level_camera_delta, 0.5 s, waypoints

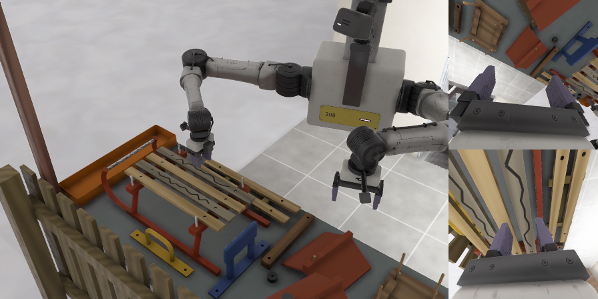R -103 1074 1317, 0 100 -1, 65 0 76, 44. L 330 862 889, 0 100 0, -95 0 32, 94. Base. Camera 1298, -1 62 79, 100 2 0

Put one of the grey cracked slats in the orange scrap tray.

R500561500 B500500500
